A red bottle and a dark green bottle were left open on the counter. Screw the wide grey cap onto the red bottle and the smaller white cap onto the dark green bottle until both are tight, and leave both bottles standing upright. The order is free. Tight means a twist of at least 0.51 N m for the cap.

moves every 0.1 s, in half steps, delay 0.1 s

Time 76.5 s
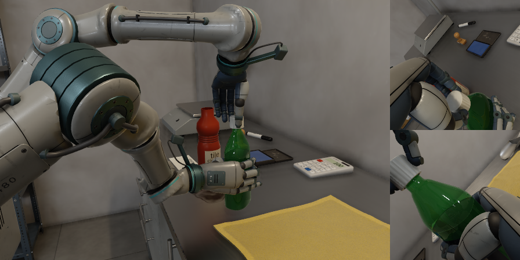C516 R526570423548512587587500451035t516524621i521575623m504574622r487577619l472600599e470512332 L523541418500600500499500400026t515473622i521432623m504432623r488436619l473434608e435492405

R500500500 Ll500502500
hold
hold
L500502500500514500500t501485496i499510498m500505499
L500502500500532500500t502476491i499515496m500507497
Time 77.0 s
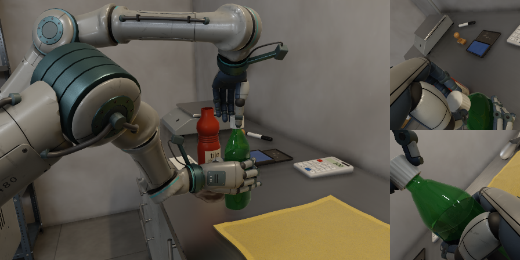C516 R526570423549512587587500451035t516524621i521575623m504574621r487577619l472600599e470512332 L523541418500600500498500400025t515472622i522432623m504432623r488437619l473436608e435492405

Rt501524492m500494498r501496500 L499504501500560500500t504469487i499520495m501510497e455482560
L499502501500588500500
L499502501500600500500m501510497r500501500e439508613
L500502503499602499500t503470487i498520494
L501502501499602499500
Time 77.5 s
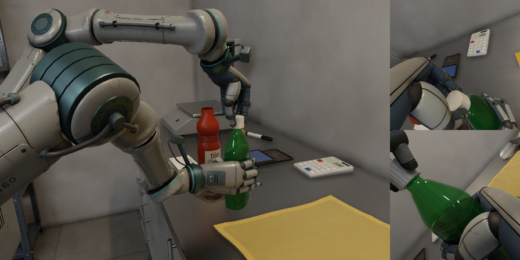C516 R526570423549512587587500451035t515524621i521575623m504573621r488576620l472600599e470512332 L523541417499600500433499426024t515471622i522432623m504432623r488438619l473436608e423490423

L501502501500602500500e471564604
L500502503500600500500
L502502504499600499500
L500502503499600499500e515572549
L500502503500600500500
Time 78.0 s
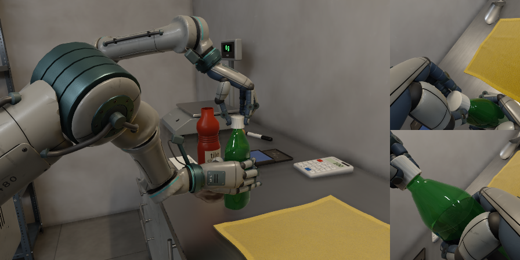C516 R526570423549512587587501451035t516524621i521575623m504573621r488576620l472600599e470512332 L523541417499600500401499513024t515471622i521433623m504433623r488438619l473436608e417506448

L502502504500602500500
L501502501499602501500e563544485
L503502500499602501500
L503502500499598501500
L501502499500576500500
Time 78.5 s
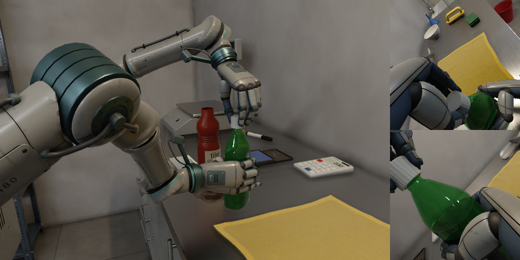C516 R526570423549512587587501451035t516524621i521575623m504573621r488576620l472600599e470512331 L523541418500600500453500588024t515471622i521432623m504433623r488438619l473436608e431519448

L500502497501554501500
L499502499501546501500
L500502500501544501500
L501502499501536501500t502480493i500513497m500507498
L503502497503520503500t500495499i500503500m500502500
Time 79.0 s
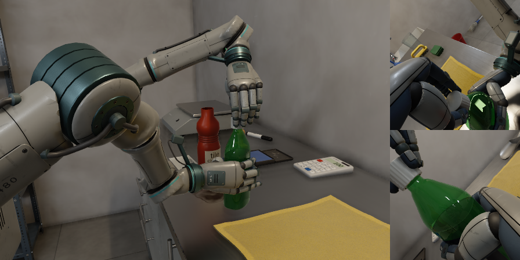C516 R526570423549512587587501451035t516524621i521575623m504573621r488576620l472600599e470512332 L523541418501600499498501600024t515471622i521432623m504433623r488438619l473436608e447521431

Lt500502500i500498500m500498500r500498500l500498500
Rt500523492m501495498r500496499 L500502500501502501500t499503500i499497500m500496500r500496500l500496500
L499502501t499504500i499496500m500496500r500495500l500495500
Li500497500
Li500501500m500499500
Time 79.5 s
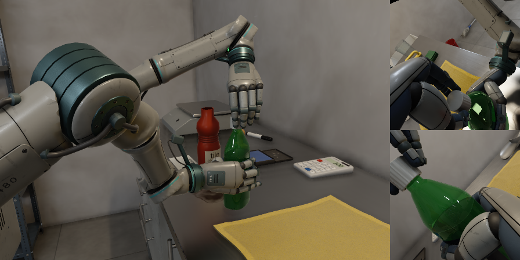C516 R526570423548512587587501451035t516524621i521575623m504573621r488575619l472600599e470512332 L523541418500600500507500600032t515476622i520428623m503429623r488434619l473432608e452522422

Lt500501500r500495500l500494500
L500500500500494500500t500505500i500497500m501496500r500491500l500490499
L500500500500478500500l500492499
L499500501500464500500t500503500
L499500504499458499500e448496574
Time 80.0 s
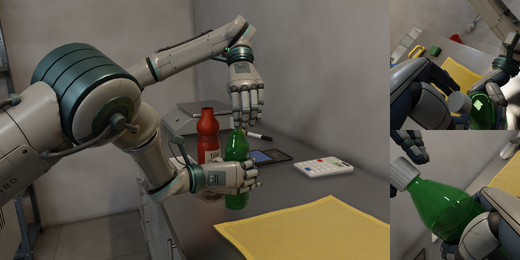C516 R526570423549512587587500451035t515524621i521574623m505573621r488575619l472600599e470512332 L523541417499600500496500600040t515480622i521425623m504425623r488425619l473422607e448521429

L500500503499458499500
L501498499500450500500
L501498499500426500500
L499500501500404497500e413480561
L497500503500396497500
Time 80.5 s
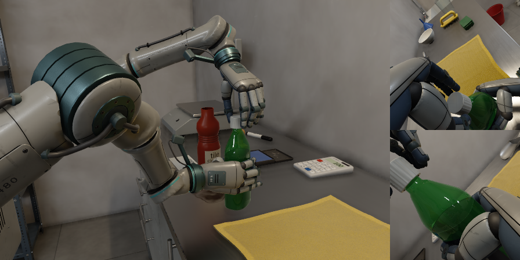C516 R526570423548512587587500451035t515524621i521574623m505573621r488575619l472600599e470512331 L523541418499600501444499583041t515481622i521425623m504424623r488424619l473422607e433518445

L499498499499394499500
Rt503523493r500497500 L501498496499396499500e449450496
L503500497499396499500
L501500499499394499500
L500500500500394500500e500426429
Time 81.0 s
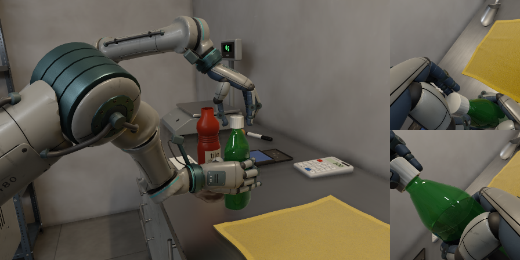C516 R526570423548512587587500451035t515524621i521574623m505573621r488576619l472600599e470512332 L523542417499600499400499497041t515481622i521425623m504424623r488424619l473422607e417506448

L501500501501396501500
Rt502527491i499481496m500492498 L501500501503394500500
L501498501503394500500e544456382
L501498501501394501500t500499500i500501500m500501500r500501500l499501500
L501500501500394503500
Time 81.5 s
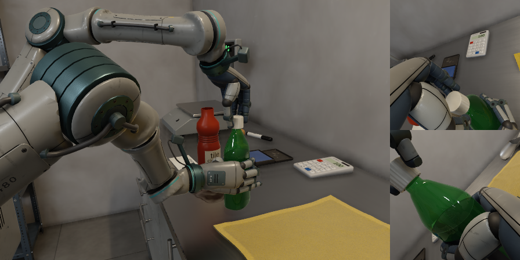C516 R526570423549512587587500451034t515524621i520573623m504572621r488575619l472600599e470512332 L523541418500600499448499414041t515481622i521425623m504424623r488424619l473422607e422489423

L501500499501408501500l500501500e567522407
L501500496501448501500
Rt503528491i500483497r500496499
hold
hold
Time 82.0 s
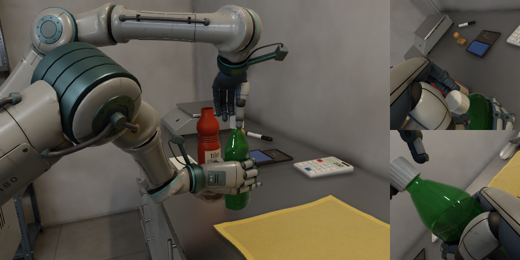C516 R526570423549512587587500451033t515524621i521573623m504571621r488574619l472600599e470511332 L523541418500600500499500400039t515480622i521426623m504425623r488425619l473423607e435491404

L499500499t500497499i500504499m500502499r500503500l500503501
L497500500t501491498i500507499m500504499r500508500l500508501
Lt500489500i501512500m500512500r500510500l500510501
Li500508500m500509500l500504500
Lt501492497i500503499m500500499r500499500
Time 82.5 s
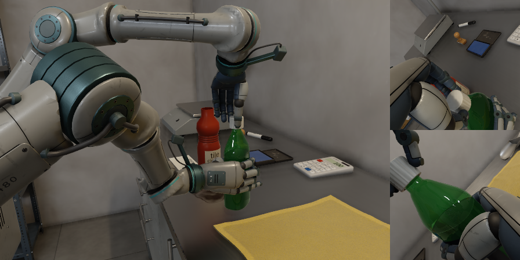C516 R526570423549512587587500451033t515524621i521573623m504571621r488574619l472600599e470511332 L522541418500600500499500400027t515474622i521432623m504432623r488434619l473432608e434491404

Lt503478491i499508497m500499498r500497500
Lm500501498
L500500500500506500500t502480493i499513497m500506499r500501500l500501500
L499500501500544500500t501481493i499519496m500510498r500506500l500505500
L499500501500584500500e438478582
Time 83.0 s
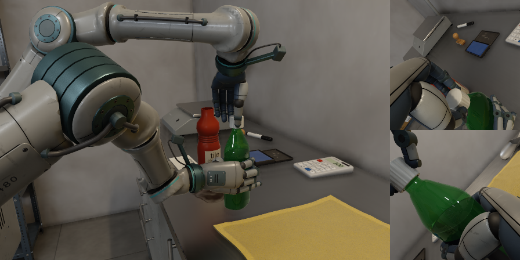C516 R526570423549512587587500451033t515524621i521573623m504571621r488574619l472600599e470512332 L523541418500600500492500400024t516469621i521429623m504431623r488433619l473431608e434491404

L499500501500602500500t501478492
L499500501499606499500t502474489i500519495r500501500e439518621
L500500500499608499500t503471488i500521495m501509497
L500498500499606499500t503471487i500521494e463560616
L500498500500604497500
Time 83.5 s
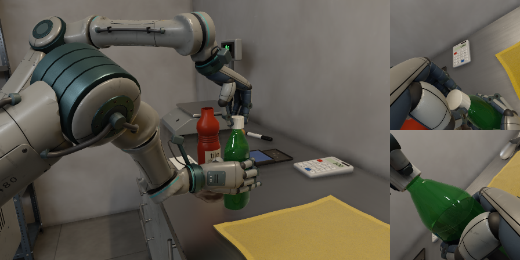C516 R526570423549512587587500451033t516524621i521573623m504571621r488574619l472600599e470512332 L522542418499600500414499450024t516470621i521431623m504432623r488438619l473435608e419492432

L501498501500604497500
L500498500500604500500e513576559
L500498503500606500500
L500498503500606500500
L500498500500604500500
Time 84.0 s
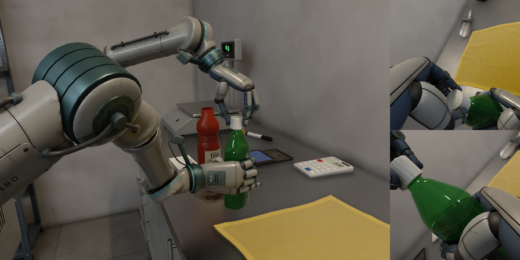C516 R526570423549512587587501451033t516524621i521573623m504571621r488574619l472600599e470512332 L522542418499600500411499545023t515470621i522431623m504432623r488438619l473435608e419512451

L500498497500606500500e577536467
L500498497500602500500
L500498497500584500500
L500498497503564500500
L497496497504554501500
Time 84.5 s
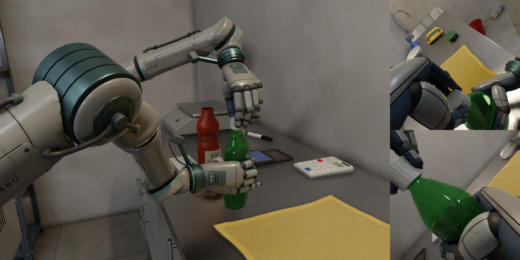C516 R526570423549512587587500451033t516524621i521573623m504571621r488574619l472600599e470512332 L523542418500600499473501596023t515470621i522431623m504432623r488438619l473435608e438520442

L497496497503548503500t502476490i498517496m500508498
L500498497501532501500t501490497i499506499m500503499
Lt500501500i500499500m500499500r500499500l500499500
L497498497504502501500t500503500i501497500m500497500r500497500l500497500
Lt499503500i501497500m500496500r500496500l500496500
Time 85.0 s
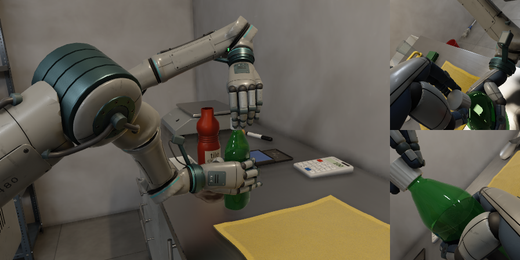C516 R526570423549512587587500451033t516524621i521573623m504571621r488574619l472600599e470512332 L523541418500600499507501600027t516472622i521429623m504431623r488437619l473435608e450522426

hold
L500500500501498501500t500506500i500497500m500497500r500493500l500493500
L500500500500480500500t500507500m500496500r500490500l500491500
L499500501500460500500t500505500i499498500l500492499
Rt501527491r500498500 L497500503499452499500e442496577
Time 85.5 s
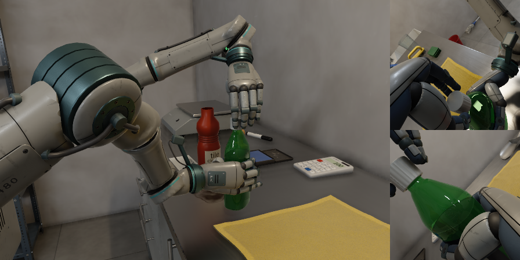C516 R526570423549512587587501451033t516524621i521573623m504571621r488574619l472600599e470512332 L523541418499600500497500600039t515479622i522425623m504425623r488427619l473425608e448521430

L499500501499446499500
L501498499501430499500
L501498499500412500500
L497498500499404499500e421478547
L499500501500402497500
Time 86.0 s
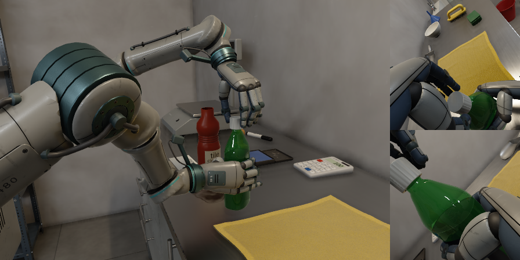C516 R526570423548512587587500451033t515524621i521573623m504571621r488574619l472600599e470512331 L522541418499600501435499576041t515480622i521425623m504424623r488424619l473422607e430517447

L501500499500404497500
L501500496499404499500e457448490
L500500497499402499500
L500500500500402500500
L500500500500404500500e502430428
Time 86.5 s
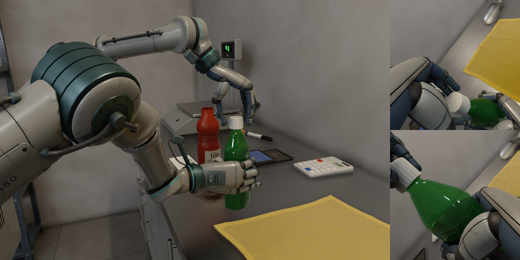C516 R526570423549512587587500451033t515524621i521573623m504571621r488574619l472600599e470511332 L522541418499600499400499494041t515480622i521425623m504424623r488424619l473422607e416505448

L503500500501402499500t500499500i500501500m500501500r500501500l499501500
L503500500503402500500e529444398
L501498501501408501500l500501500
L500500500500444500500
L500500500501480499500
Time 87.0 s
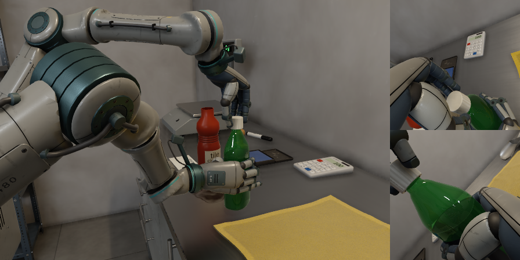C516 R526570423548512587587500451033t515524621i521573623m504571621r488574619l472600599e470512332 L522541418500600500440500420039t515480622i521426623m504425623r488425619l472423607e421489424

hold
Rt503527491m500494499r500497499
Li500502500m500501500r500503500l500503501
Lt500494499i500505499m500502499
L500502503t500496500i500506500m500505500r500504500l500509500
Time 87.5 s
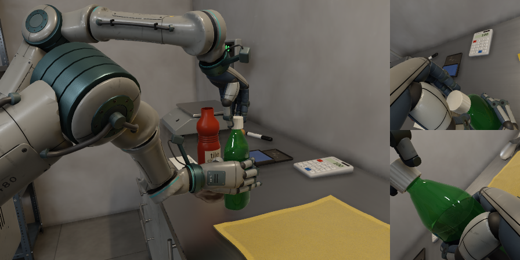C516 R526570423549512587587500451033t515524621i521573623m504571621r488574619l472600599e470511332 L522541418501600500443500418038t515479622i521427623m504426623r488426619l473425608e422488420

Lt500496500i500505500m500505500r500505500l500505500
Lt500497500m500504500r500505500l500504500
L500502500t500497500i500499500m500505500r500505500l500505500
Lt500501500i500499500m500505500r500505500
Lm500505500r500505500l500505500
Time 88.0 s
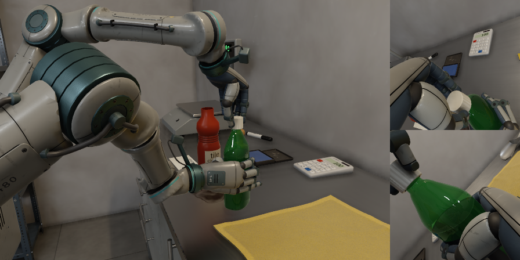C516 R526570423549512587587500451033t515524621i521573623m504571621r488574619l472600599e470512332 L522542418501600500443500418028t515474622i521430623m504432623r488434619l473434608e422488421

Lt500493498i500506499m500501499l500501500
L500500500499500501500t501483495i499510498m500502498
L500500500499506501500t501484496
L500500500500534500500t502483495i499510498m501505498e485512543
L500500500500564500500t502481494i500513497m501506498
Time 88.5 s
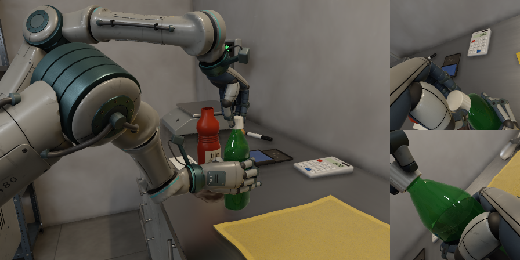C516 R526570423548512587587500451033t515524621i521573623m504571621r488574619l472600599e470512332 L522542418500600500438500421025t515472621i521431623m504433622r488438619l473436608e422488421

L499500504500576500500t502478492i500515497m501507498
L500500503500578500500t501479492m500507498e476548584
L500500500500578500500t501481493
L500500500500578500500
L500500500500578500500e502562554
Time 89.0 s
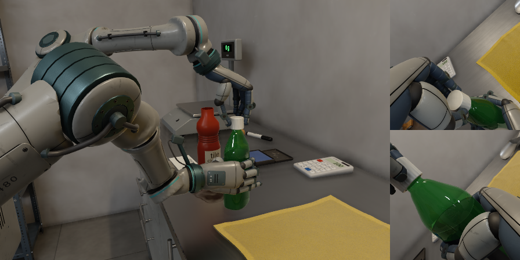C516 R526570423549512587587500451033t516524621i521573623m504571621r488574619l472600599e470512332 L522542418499600500402499481024t516472621i521431623m504433623r488438619l473436608e416499442

L500500503500578500500t501477491i499516496
L500500503500580500500t501480493i499514497
L499500501500576500500
L500500500500560500500t499479492i500516496
L500500500500542500500t497477491i500518496m501506498
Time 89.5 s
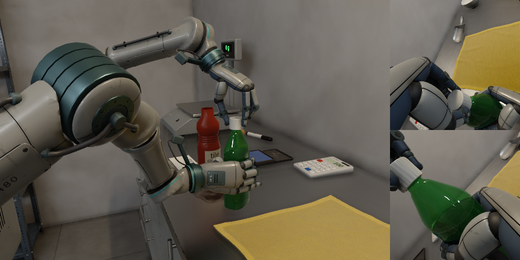C516 R526570423549512586587500451033t516524621i521572623m504571621r488574619l472600599e470512332 L522542418500600500414500551023t520471621i520431623m503434622r488438619l473436608e420513451

L500500500500532500500t496474489i500520495m501507498
L500500500500532500500t496473487i500521494
L500500500501532501500t495473488m501507497e527516492
L500500500501532501500t493474488
L499498499500532500500
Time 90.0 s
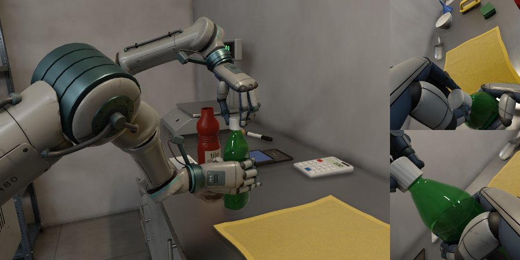C516 R526570423549512586587500450032t516524621i521572623m504570621r488574619l472600599e470512332 L522542418500600500433500575022t522470621i521430623m504435622r488438619l473436608e426517450

L499498499500530500500
L500498500501524501500t491474488i500522494
L500498500501516501500
Rm500494498 L499500499500512500500t490474488
L497500500500512500500
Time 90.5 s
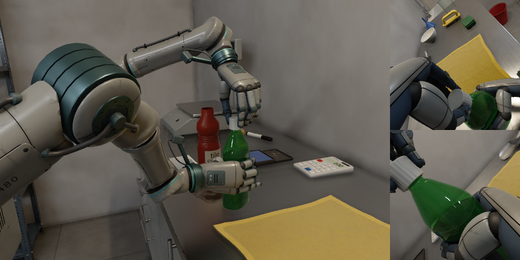C516 R526570423549512586587500450031t516525621i521573623m504570621r488573619l472600599e470512332 L522542418500600500450500587022t522470621i521430623m504435622r488438619l473436608e431519447

L499500501500512500500t489474488
L501500501501512501500
L500500500501512501500t488475488
L499500499500514500500
Rt502524492r500499500 L499500501500514500500t487475488
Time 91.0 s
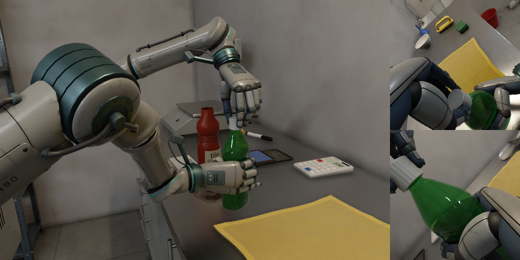C516 R526570423550512586587500450031t516525621i521573623m504570621r488573618l472600599e470512332 L522542418500600500458500591022t521470621i521430623m503435622r488438619l473436608e434519445

L499500501500514500500
L500500500501514501500t486475488
L500500500501512501500
L500500500500514500500
R500500500500500500500 L500500500500498500500
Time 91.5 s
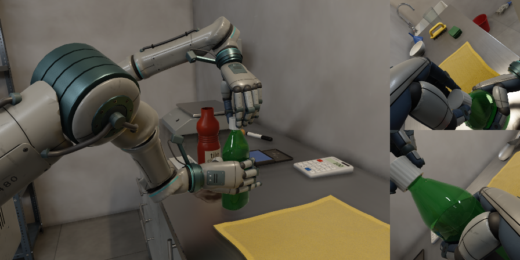C516 R526570423550512586586500450031t516525621i521573623m504570621r488573619l472600599e470512332 L522542418500600500467500594022t522470621i521430623m503435622r488438619l473436608e436519443

hold
hold
Rt501525492m500494498
hold
Rt500514497i500490499m500497499 Lt492485495i500512498m501504499
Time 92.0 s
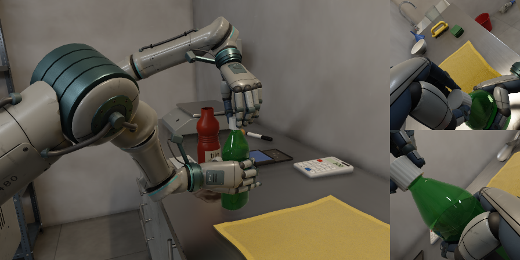C516 R526570423551512585586500448031t516526621i521573623m504569621r488573619l472600599e470512333 L522542418500600500464500593022t521470621i521430623m503435622r488438619l473436608e436519444

Rt500501500i500499500m500499500 Lt499499500i500501500m500501500
Rt500498500i500502500m500502500r500502500 Lt500502500i500498500m500498500r500498500l500498500
Rt500497500i500503500m500504500r500504500 Lt499504500i500497500m500496500r500495500l500495500
Rt500491500i500508500m500510501r500508501 Lt497510500i500492500m500491500r500491500l500489500
Rt500488500i500510500m500511501r500510501l500501499 Lt494513500i500490499m501488500r500486500l500489499
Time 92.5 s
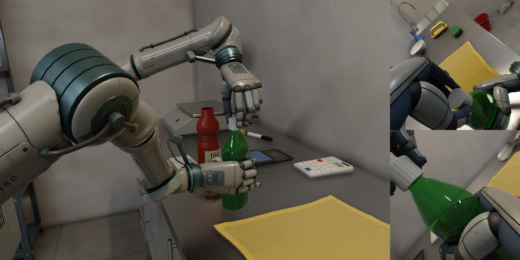C516 R526570423550512585586500449039t516521622i521577623m504573621r488576619l472600599e470512332 L522542418500600500465500594029t522473621i521427623m503432622r488434619l473432608e436519444

Rt499488500 Lt495509500i500495499m501492500l500491499
Rt499491500i500502500m500505501 Li500501500l500494499
Rt499485498i500508499m500511501r500510500l500499501 L500494500t498500500
Rt500481497i500511498m500514500r500511500 L500482500
R497500497m500511500r500510500l500500501 L500468500
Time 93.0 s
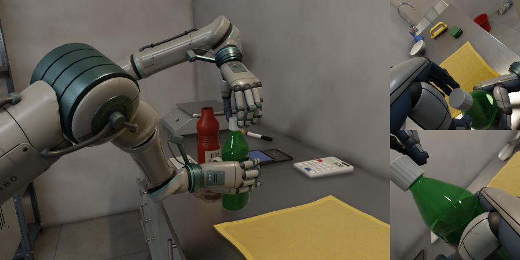C516 R526570423550512586586500450073t515501621i521589623m504588623r488589620l472600599e470512332 L522541418500600500466500594046t516483621i521422623m504422622r488422619l473420607e436519443

R492498488t500487498i500508498m500509500r500507500l500502499 L500452500
R485496472t500493500i500504499r500506500 L500442500
R474494454t500501502 L499440499
R467492442t500507503 L499448499
R462490438t500508502 L499466499
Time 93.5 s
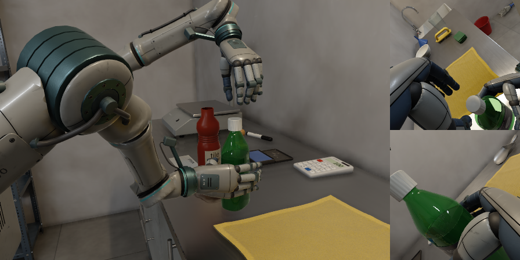C516 R522569415550512586586500450093t515488620i521599620m504600623r487600620l472602598e469507329 L522527418500600500466500594046t516483621i521422623m504422622r488422619l473420607e439514436

R464490442l500498501 L500482500
R468494449t500503500l500497502 L501492501
R476496458
R485496472
R491498486
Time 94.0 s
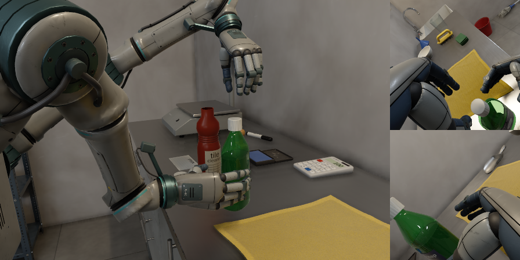C516 R513567401550512586586500450090t515495622i521599620m504600623r487600620l472599600e465498321 L522523418500600500466500594046t516483621i521422623m504422622r488422619l473420607e442512431

R497500494
R500500500
hold
hold
L492498506500490500500t499505501i500495500m500495501r500495500l499496499
L482496516500478500500
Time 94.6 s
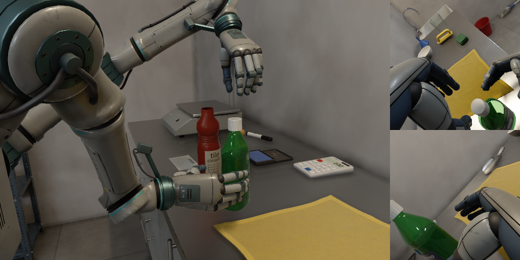C516 R512567400550512586586500450089t515495622i521599620m504600623r487600620l472599600e465497320 L522523418500600500465500594046t516483621i521422623m504422622r488422619l473420607e442512431

L466492534500458500500m500496500
L454488547499440499500t500501500e401494583
L447488551499434499500
L447488551499432499500
L449488549500432500500
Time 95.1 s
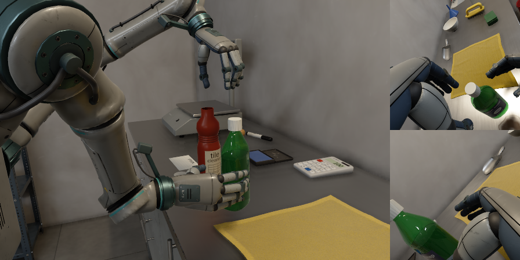C516 R512567401550512586586500450089t515495622i521599620m504600623r487600620l472599600e465497320 L511520429500600500425500566055t515487622i521417623m504417623r488417619l472416606e421510449

L451488547500432500500
L449488549500434500500e429504521
L448488550499434501500
L450492551499432501500
L451498550500432500500e457514514
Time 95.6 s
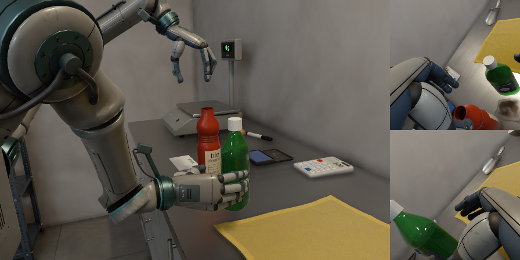C516 R512567400550512586586500450089t515495622i521599620m504600623r487600620l472599600e465497320 L497517443500600499400500506055t515487622i521417623m504417623r488417619l472416606e399510456

L454512547500434500500e472532521
L459530544500432503500e479536519
L471550531500432503500e489532515
L484564518501432501500e499522510
L492570506501432501500e504502501
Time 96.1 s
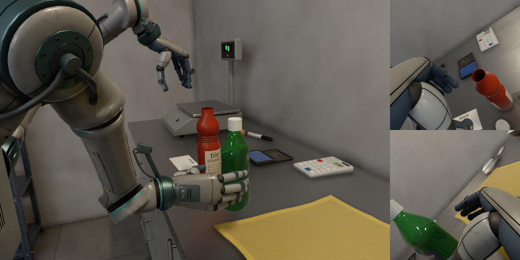C516 R512567401550512586586500450089t515495622i521599620m504600623r487600620l472599600e465497320 L486525454501600500417500445055t515487622i521417623m504417623r488417619l472416606e390517461

L499574501499430501500e511486494
L501572499499432501500e519474488
L501574499500434500500e526468483
L503574500500442500500e528470482
L501572499500454500500e528480485
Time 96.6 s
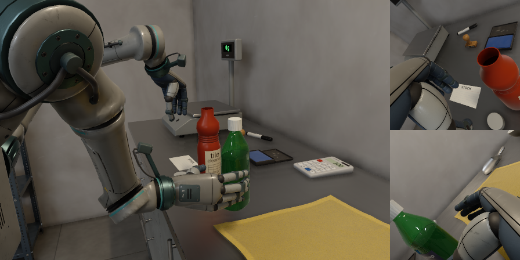C516 R512567400550512586586500450089t515495622i521599620m504600623r487600620l472599600e465497320 L486546455500600500466500406055t515487622i521417623m504417623r488417619l472416606e393514459

L501572499500474500500e520498496
L500572500e509516508
L499574501e506526514
L500572500e506524511
L501564499e506514505
